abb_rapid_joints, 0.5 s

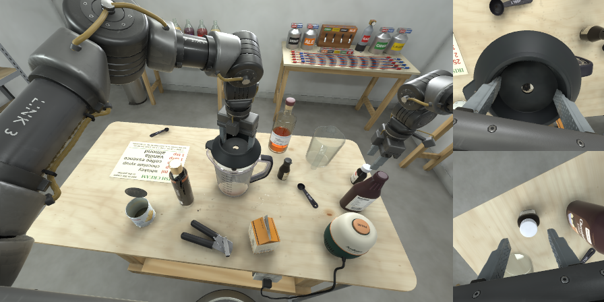R joints 95 37 -123 53 -68 21 32, 617 -483 140, -1 -1 -100, -97 23 1, 58. L joints 107 -4 -116 75 -67 24 -32, 565 11 233, -1 -1 -100, -37 -93 1, 82. Torso joints 919. Base. Head 5 49. Camera 129 5 692, 66 6 -75, 9 -100 0
T_ROB_R: MoveAbsJ [94.9,36.9,-123.3,53.0,-68.0,20.7,32.1], vmax, fine, tool0;
T_ROB_R: g_MoveTo 58.3;
T_ROB_L: MoveAbsJ [107.1,-3.9,-116.4,74.8,-67.2,24.0,-32.3], vmax, fine, tool0;
T_ROB_L: g_MoveTo 82.2;
Set_torso [918.7];
Set_base [0.0,0.0,0.0];
Set_head [4.9,48.6];

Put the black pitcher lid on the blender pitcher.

T_ROB_R: MoveAbsJ [94.9,37.0,-123.3,53.0,-67.9,20.8,32.0], vmax, fine, tool0;
T_ROB_L: MoveAbsJ [107.2,-3.9,-116.4,74.8,-67.2,24.0,-32.3], vmax, fine, tool0;
T_ROB_L: g_MoveTo 88.7;
